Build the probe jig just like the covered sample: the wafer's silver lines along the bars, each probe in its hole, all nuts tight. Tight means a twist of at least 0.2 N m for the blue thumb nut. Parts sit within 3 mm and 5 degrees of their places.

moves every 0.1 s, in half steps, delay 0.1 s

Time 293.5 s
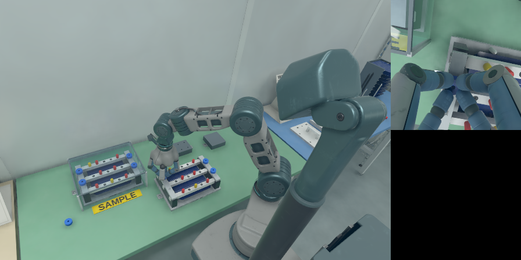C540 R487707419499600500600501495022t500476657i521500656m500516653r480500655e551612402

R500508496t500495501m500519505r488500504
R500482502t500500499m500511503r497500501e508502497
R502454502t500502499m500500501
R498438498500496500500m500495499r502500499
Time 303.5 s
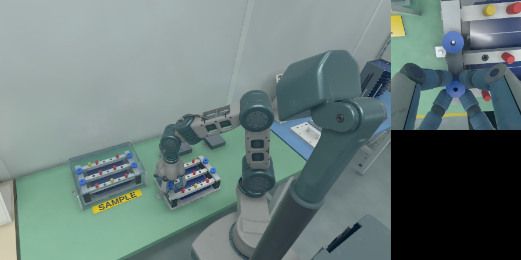C540 R495707405500600500595500468020t500480657i519500657m500519657r480500657e555603398

R502508498
R502508500
hold
hold
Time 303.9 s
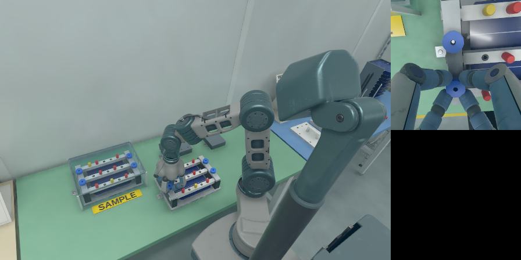C540 R495707405500600500595500468020t500480657i519500657m500519657r480500657e555603398

R502506502
R500508502m501492497r510500495
R500508500
hold
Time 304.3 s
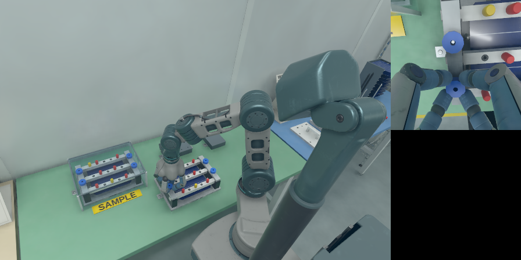C540 R495707405500600500595500468020t500480657i519500657m500519657r480500657e555603398

hold
hold
R498506502
R498506500
R500508498500500500500
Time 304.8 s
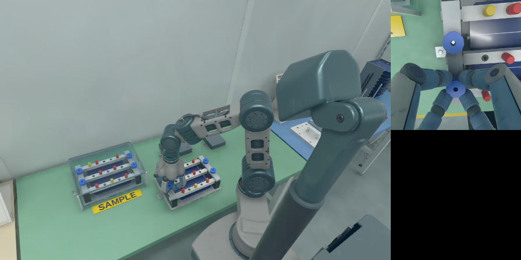C540 R495707405500600500595500468020t500480657i519500657m500519657r480500657e555603398

hold
R502506498
hold
R504506500
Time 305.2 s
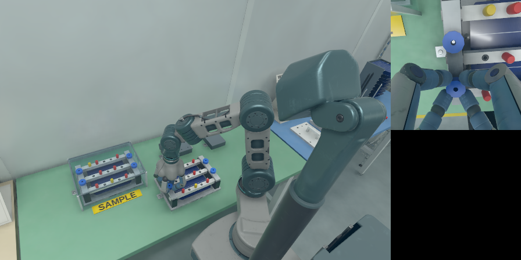C540 R495707405500600500595500468020t500480657i520500657m500519657r481500657e555603398

hold
R502508502
hold
R500506502
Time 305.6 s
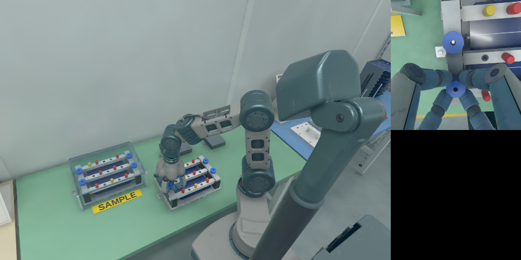C540 R495707405499600500595501468020t500480657i519500657m500519657r480500657e555603398

R500508500
hold
Rm501492497r509500496
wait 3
R498506502
R498506500
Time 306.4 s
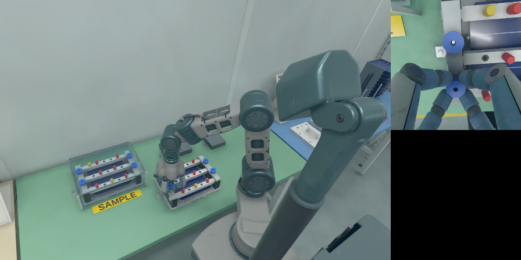C540 R495707405500600500595500468020t500480657i519500657m500519657r480500657e555603398

R500506498
hold
R501506496
R504506498
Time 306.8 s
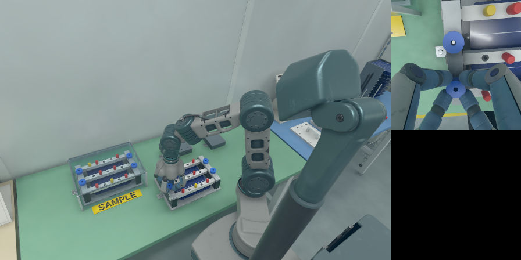C540 R495707405500600500595500468020t500480657i520500657m500520657r480500657e555603398

R504508500
R504508501
R502506504
R500506504
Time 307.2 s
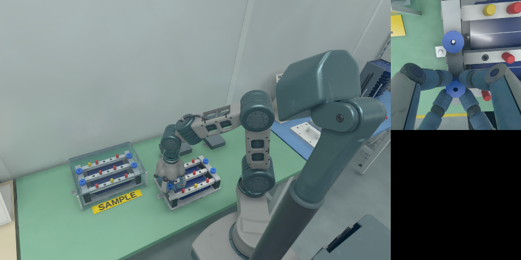C540 R495707405499600500595501468020t500480657i519500657m500519657r480500657e555603398

hold
R500508500
hold
hold
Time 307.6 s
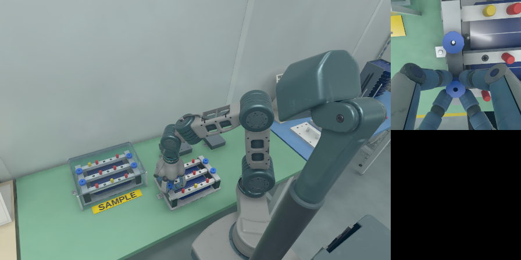C540 R495707405499600500595500468020t500480657i519500657m500519657r480500657e555603398

R502504500
R502500500
R502498500
R502496500
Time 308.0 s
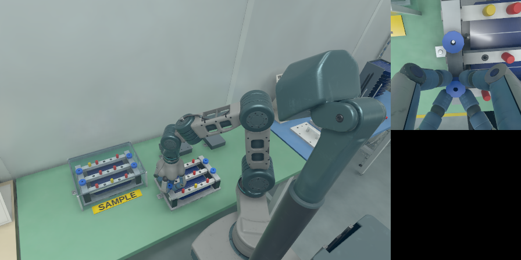C540 R495707405500600500595500468021t500480657i519500657m500520657r480500657e555603398

hold
hold
R500498500
hold
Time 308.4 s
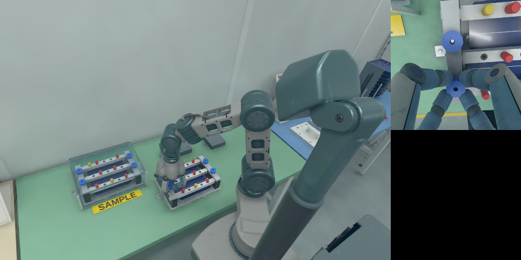C540 R495707405500600500595500468021t500480657i520500657m500520657r480500657e556603398

hold
R500508500500498500500
R502514498m501491496r509500497
R502512498
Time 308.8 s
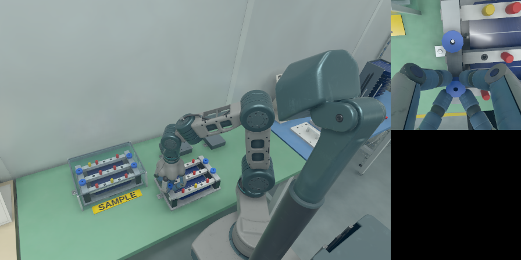C540 R495707405500600500595500469021t500480657i520500657m500520657r480500657e556603398

hold
hold
R500502500500550500500
R500502500500600500500
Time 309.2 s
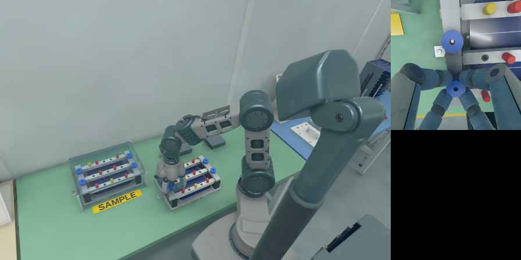C540 R495708405500600500594500465021t500480657i520500657m500520657r480500657e555603398

R500502500500622498500
R500502500500624498500
R500502500500626500500e502506502
R500500500500626500500
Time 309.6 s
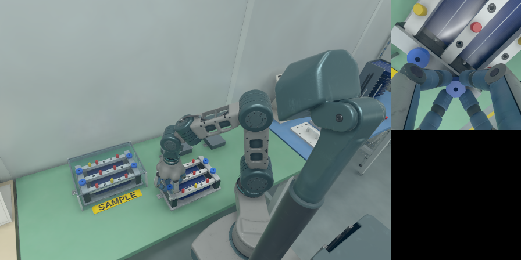C540 R495708405500600500524500403021t500480657i520500657m500520657r480500657e555603398

R500500500500624500500
R500502500500624500500
R500500500500624500500
R500500500500624500500
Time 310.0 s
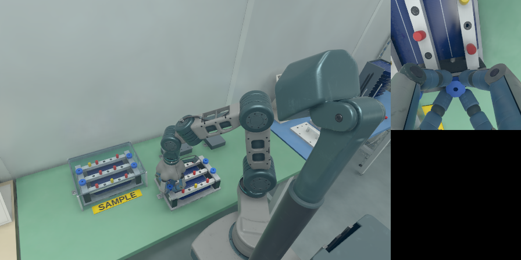C540 R495708405500600500438500421021t500480657i520500657m500520657r480500658e555603398

R500502500500624500500
R500500500500624500500
R500500500498622500500
R500502500498622500500
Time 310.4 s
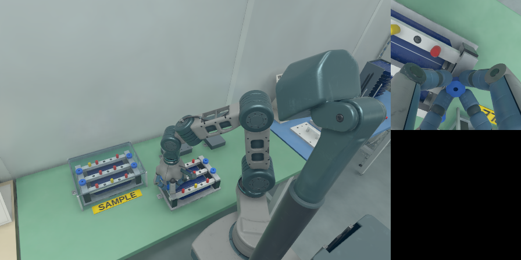C540 R495708405500600500400500499021t500480657i520500657m500520657r480500658e555603398

R500500500500624500500
R500500500500624500500
R500500500500624500500
R500500500500622500500e504506501
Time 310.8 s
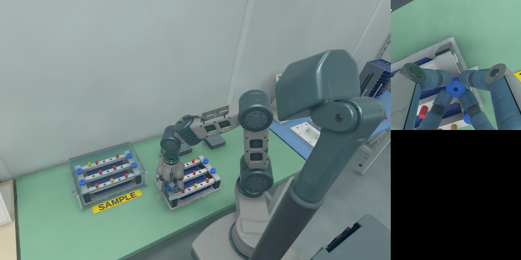C540 R495708405500600500437500578021t500480657i520500657m500520657r480500658e554603398

R500500500500622500500
R502500500500624502500
R500502500500624502500i491501497m501491496r509501496
R500500500500624500500m501491496r509501496
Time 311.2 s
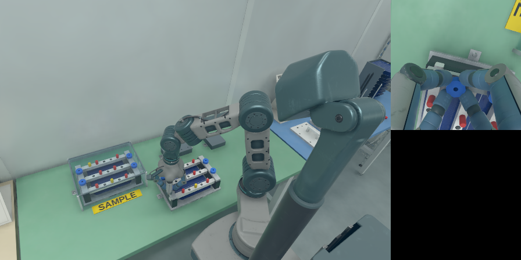C540 R495708405500600500522500598021t500480657i520500657m500520657r480500658e555603398

R500500500500622500500m501491496r509501496
R500500500500622500500i491501496m501491496r509501496
R500500500500624502500i491501496m501491496
R500500500500616500500i491501496m501491496r509501496
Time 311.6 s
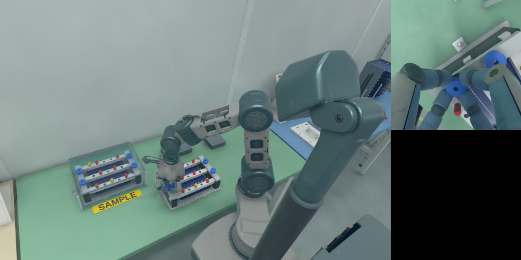C540 R495708405500600500590500544021t500480657i520500658m500520657r480500658e555603398

R500500498500574500500i491501496m501491496r509501496
Ri491501496m501491496r509501496
Ri491501496m501491496r509501496
Ri491501496m501491496r509501496
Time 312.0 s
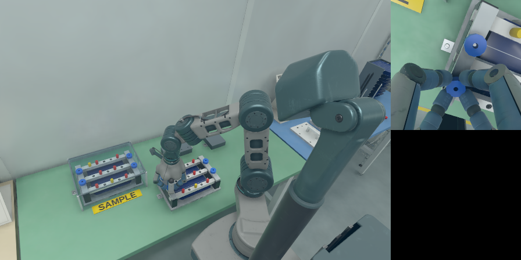C540 R495708405500600500599500513021t500480657i520500658m500520657r480500658e555603398

R500500500500500500500i491501496m501491496r509501496
Rt500502499i495500498m501495498r505500498
Rt500501500i501500500m500501500r501500500
R500498500500474500500t500498500i502500500m500502500r498500500
R498496500500426500500t500496500i504500500m500504500r496500500
R498496502500390500500t500495500i504500500m500504500r495500500
R498498502500378500500t500497500
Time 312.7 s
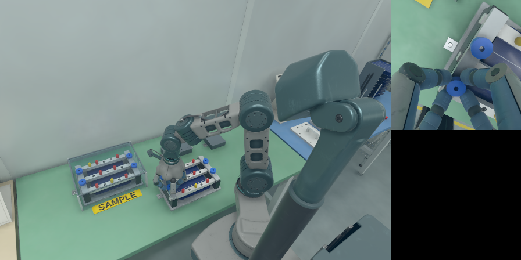C540 R495708405500600500593500536026t500478657i522500658m500522658r478500658e555603398

R500498500500376500500t500499500i503500500m500503500r497500500
R500500500500376500500
R500500500500378500500t500499501
R500500500500378500500
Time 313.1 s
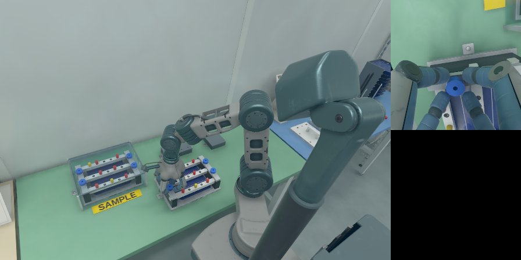C540 R495708405500600500520500598032t500475657i526500658m500526658r474500658e555603398

R500500500500376500500
R500500500500376500500
R500500500500378500500
R500500500500378500500
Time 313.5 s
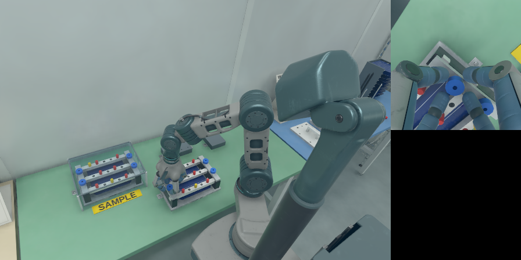C540 R495708405500600500444500583034t500474658i526500658m500527658r474500658e555603398

R500500500500376500500
R500500500500376500500
R500500500502376500500
R500500500502378500500
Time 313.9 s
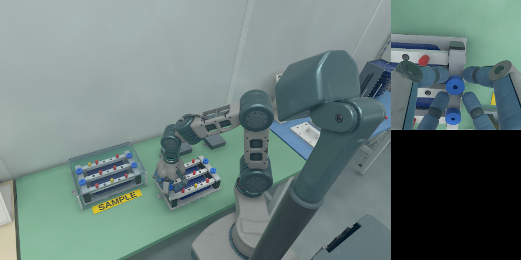C540 R495708405500600500400500508034t500474658i526500658m500527658r474500658e555603398

R500500500500378500500
R500500500500376500500
R500500500500376500500
R500500500502378500500
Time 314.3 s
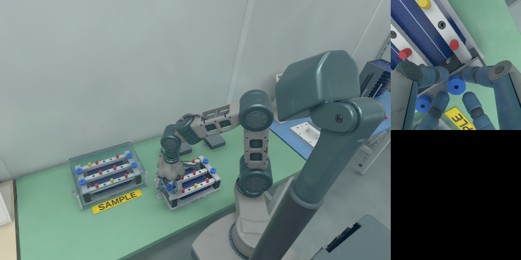C540 R495708405500600500431499427034t500474658i526500658m500527658r474500658e555603398

R500500500502378500500
R500502500500376500500
R500502500500376500500
R500502500500378500500
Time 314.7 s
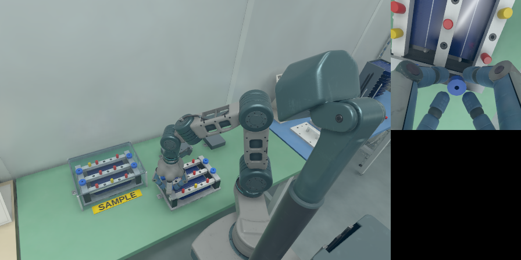C540 R495708405500600500525500403034t500474658i526500658m500527658r474500658e554603398

R502500500500378500500
R500500500500378500500
R500500500500404502500
R500500500500452502500
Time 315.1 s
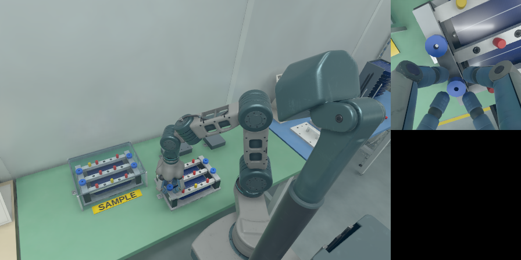C540 R495708405500600500590500457034t500474658i526500658m500527658r474500658e554603398

hold
hold
hold
Rt500506500i494500500m500494500r506500500
hold
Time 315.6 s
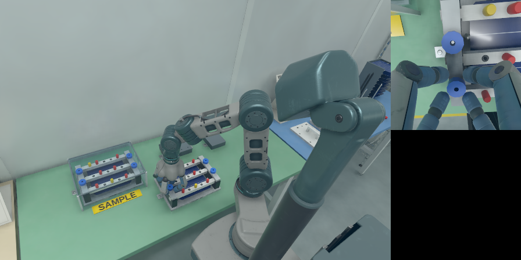C540 R495708405500600500595500468034t500474658i526500658m500527658r474500658e555603398

Rt500506500i494500500m500494500r506500500
Rt500505499i494500499m500499499r506500499
Rt500507497i489500495m500489495r511500495
R500500500t500513492i479500488m500478488r521500488
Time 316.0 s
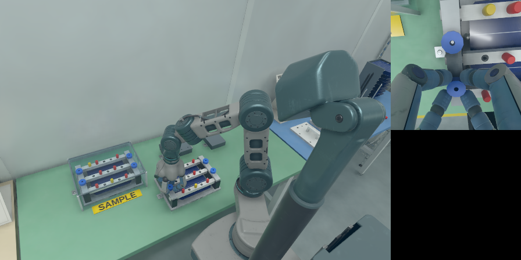C540 R495708405500600500595500468024t500480658i521500658m500523658r479500659e555603398

Rt500518489i472500483m500471483r529500482
Rt500515492i476500486m500474486r525500486
R500498500500526500500t500513493i478500487m500476487r522500487e504506501
R500498500500574500500
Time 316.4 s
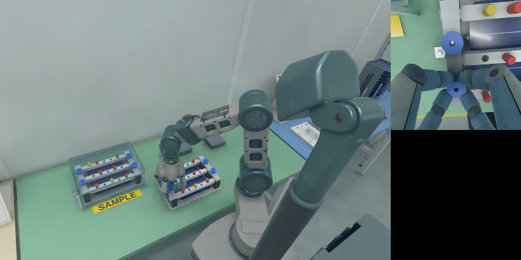C540 R495708405500600500594500466020t500482656i519500657m500521657r480500657e554603398

R500496500500608500500t500514493i477500486m500475486r524500486
R500498498500622500500t500516492i474500484m500473484r527500484
R500496498500624500500t500518490i471500481m500470481r530500481
R500496498500624500500t500519489i469500480m500468480r531500480
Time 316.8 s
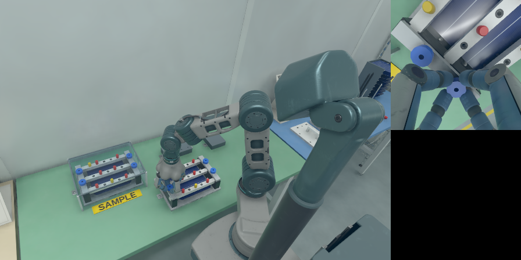C540 R495708405500600500543500410020t500482656i519500657m500521657r480500657e555603398

R498496498500622500500
R498496498500622500500m500469481
R498496500500624500500
R498496500500624500500
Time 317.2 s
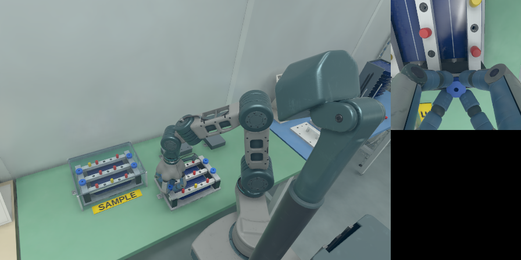C540 R495708405500600500457500410020t500482656i519500657m500520657r481500657e555603398

R496496500500624500500
R496496500500624500500e502504502
R496496500500624502500
R496496500502624502500
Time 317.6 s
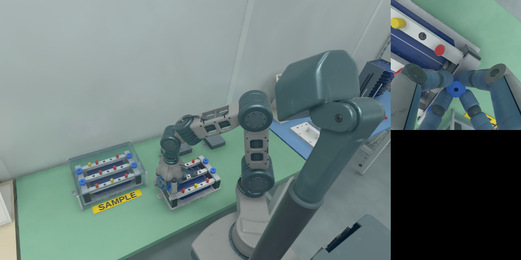C540 R495708405501600500403501478019t500482656i519500657m500520657r481500657e554603398

R496496500500622500500
R496496502500622500500
R496496502500624502500
R498496502500624502500
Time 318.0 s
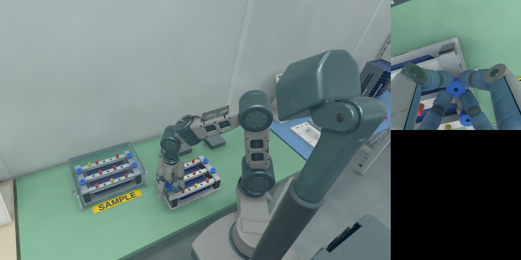C540 R495708405501600500429500570019t500482656i519500657m500520657r481500657e554603398

R498496502500624502500
R498496502500624500500
R498496502500624500500
R498496502500624500500
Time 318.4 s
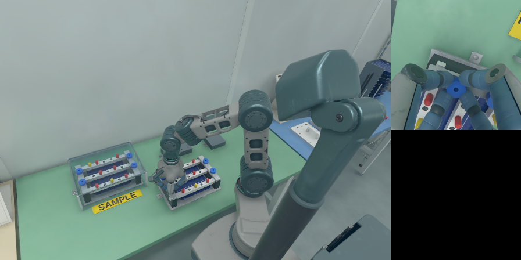C540 R495709405500600500500500600019t500482656i519500657m500520657r481500657e554603398

R498496502500624500500e506504501
R500496502500624500500
R500496502502624502500
R500496502502624500500
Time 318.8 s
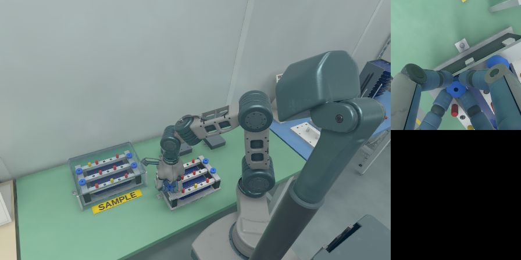C540 R495709405500600500578500562019t500482656i519500657m500520657r481500657e554603398

R500494502500600500500
R500496502500556500500
R500496500500522500500
hold
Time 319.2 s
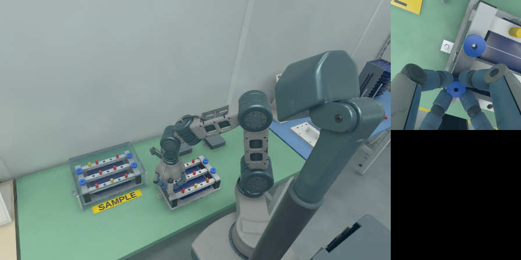C540 R495709405500600500600500508019t500482656i519500657m500520657r481500657e554603398

hold
hold
Rt500518490i469501480r531501480
R500492500
hold
R500492500
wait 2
Rt500509496i483500492m500484492r517500492
R500492500500492502500t500499500i499500500m500499500r499500500
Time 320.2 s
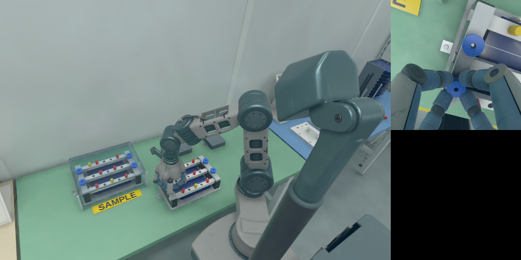C540 R495708405501600500600500508020t500482656i519500657m500521657r480500657e554603398

R500492500500450500500t500498500i502500500m500502500r498500500
R500492500500404500500t500496499i504500499m500503499r496500499
R500496500500382500500t500497500i504500499m500503499r497500499
R502500500500378500500
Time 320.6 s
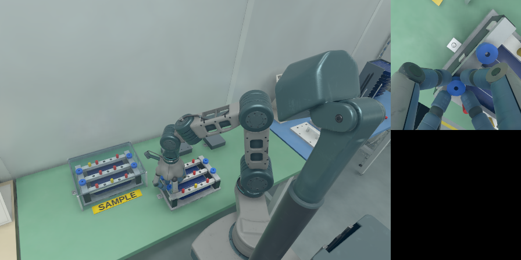C540 R495707405500600500586500551027t500478656i522500657m500524657r476500657e555603398

R502500500500376500500t500498500m500501500
R502500500500376500500t500498500i502500500m500501500r499500500
R502500500500376500500t500498500r499500500
R500500500500378500500t500498501
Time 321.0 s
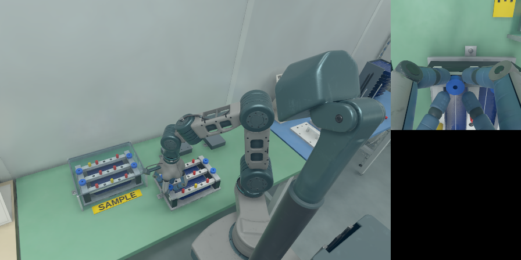C540 R495707405500600500502500600031t500475656i526500657m500526657r475500657e555603398

R500500500500378498500
R500500500500376498500
R500500500500376500500
R500500500500376500500
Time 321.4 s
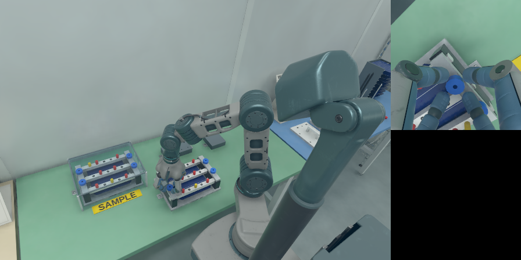C540 R495707405500600500431500572033t500474657i526500657m500526657r474500657e555603398

R500500500500378500500
R500500500500378500500
R500500500500376500500
R500500500500376500500
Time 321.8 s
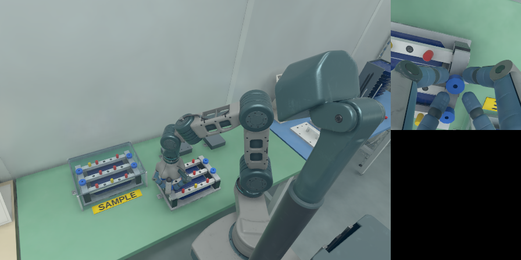C540 R495707405500600500400500491033t500474657i526500657m500526657r474500657e555603398

R500500500500378500500
R500500500500378500500
R500500500500376500500
R500500500500376500500
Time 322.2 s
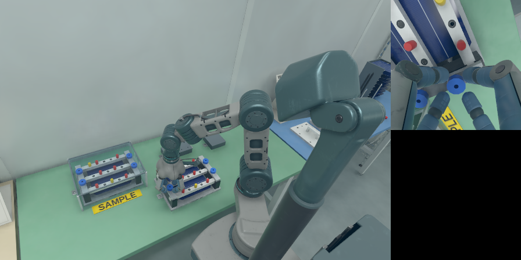C540 R495707405500600499454500411033t500474657i526500657m500526657r474500657e555603398

R500500500500378502500
R500500500500378502500
R500500500502376500500
R500502500502376500500
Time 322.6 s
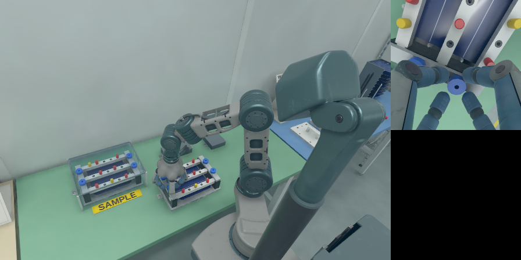C540 R495707405500600499531500405033t500474657i526500657m500526657r474500657e555603398

R500502500500376500500
R502500500500384500500
R500498500500422500500
R500500500500464500500
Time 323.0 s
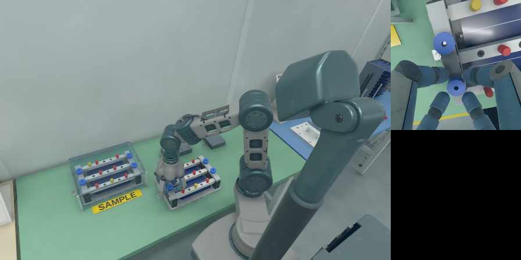C540 R495708405500600500592500460033t500474657i526500657m500526657r474500657e554603398

R500500500500488500500
hold
hold
hold
hold
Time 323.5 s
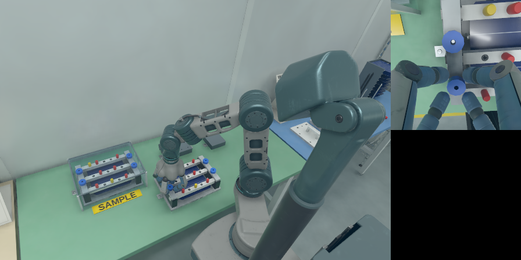C540 R495708405500600500595500469033t500474657i526500657m500526657r474500657e555603398

hold
R500504500
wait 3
Rt500505500i495500500m500495500r505500500
Ri490500500m500491500r509500500
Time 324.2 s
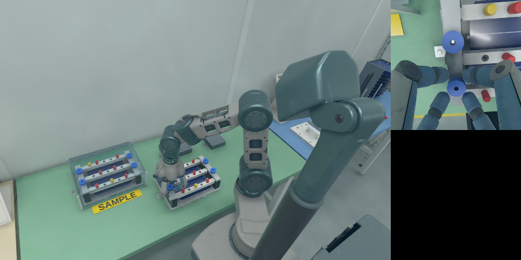C540 R495708405500600500595500469033t500474657i526500657m500526657r474500657e554603398

Rt500505500m500494500r504500500
Rt500505500i496500500m500501500r501500500
Rt500501500i499500500m500498500r501500500
Rt500507496i487500493m500486493r514500493
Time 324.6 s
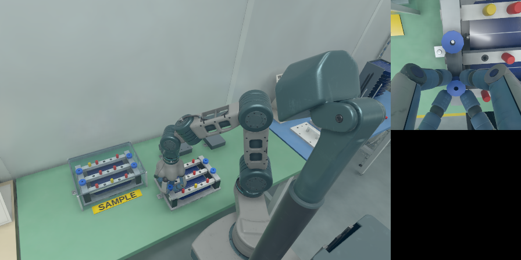C540 R495708405500600500595500469024t500480658i521500658m500523658r478500658e554603398

Rt500514492i475500486m500473486r526500486
Rt500520488i467500478m500466479r533500479
R500500500500508500500t500514492i475500485m500475486r525500486
R500498500500550502500t500512494i477500487m500477488r522500488e506504501
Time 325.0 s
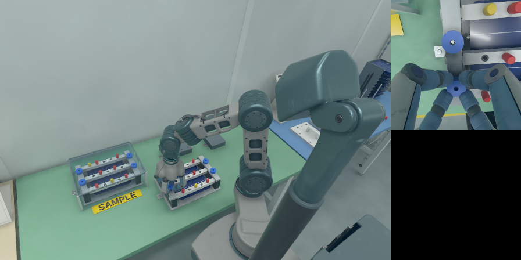C540 R495708405501600500595499468019t500481656i519500657m500520657r481500657e554603398

R500498500500596502500
R500498500500620502500t500513493i476500486m500476486r524500487
R498498500500624500500t500516492i473500484m500473484r527500484
R498498500500624500500t500518490i470500481m500470481r530500482
